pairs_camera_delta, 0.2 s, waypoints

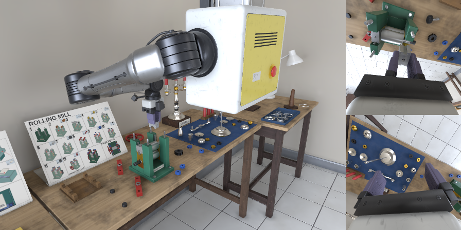R 245 -143 1338, 39 88 25, -12 32 -94, 94. L -86 23 1114, 2 95 33, 61 -27 74, 24. Base. Camera 625, -2 -95 -32

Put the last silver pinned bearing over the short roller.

R: position x=+0 y=+0 z=+0 rotation rx=+0.0 ry=+0.0 rz=+0.1 | L: position x=+13 y=+17 z=+12 rotation rx=+0.0 ry=+3.7 rz=+1.3 grip=-24 | base forward=+0 left=+0 turn_left=+0.0
